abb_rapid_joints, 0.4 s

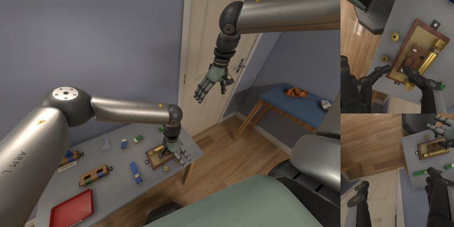R joints -28 136 31 102 -74 36 42, 502 -379 350, 0 0 -100, 0 100 0, 126, tips 0 -75 145, 23 74 147, 0 74 147, -23 74 147. L joints 97 -12 -111 90 -67 6 45, 401 -133 87, 0 0 -100, 84 54 0, 27, tips 0 23 144, 23 -102 129, 0 -22 146, -23 -99 133. Torso joints 781. Base. Camera 131 -30 690, 66 -23 -71, -34 -94 0
T_ROB_R: MoveAbsJ [-28.5,135.7,31.2,102.4,-73.8,36.5,41.6], vmax, fine, tool0;
T_ROB_R: g_MoveTo 126.1;
T_ROB_R: Set_thumb [0.0,-75.3,145.1];
T_ROB_R: Set_index [23.0,73.6,146.7];
T_ROB_R: Set_middle [0.0,73.6,146.7];
T_ROB_R: Set_ring [-23.0,73.6,146.7];
T_ROB_L: MoveAbsJ [96.8,-12.3,-111.5,90.1,-66.9,6.4,45.4], vmax, fine, tool0;
T_ROB_L: g_MoveTo 27.2;
T_ROB_L: Set_thumb [0.0,23.2,144.3];
T_ROB_L: Set_index [23.0,-102.2,129.4];
T_ROB_L: Set_middle [0.0,-21.7,146.2];
T_ROB_L: Set_ring [-23.0,-98.8,132.5];
Set_torso [781.4];
Set_base [0.0,0.0,0.0];

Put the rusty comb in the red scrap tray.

T_ROB_R: MoveAbsJ [-28.3,135.8,31.1,102.3,-73.9,36.6,41.4], vmax, fine, tool0;
T_ROB_L: MoveAbsJ [98.7,-10.6,-115.2,90.0,-63.1,8.5,21.9], vmax, fine, tool0;
T_ROB_L: Set_thumb [0.0,22.7,144.3];
T_ROB_L: Set_index [23.0,-103.2,128.8];
T_ROB_L: Set_middle [0.0,-20.9,146.1];
T_ROB_L: Set_ring [-23.0,-103.4,128.0];
Set_torso [780.3];
Set_base [0.2,-0.1,0.0];
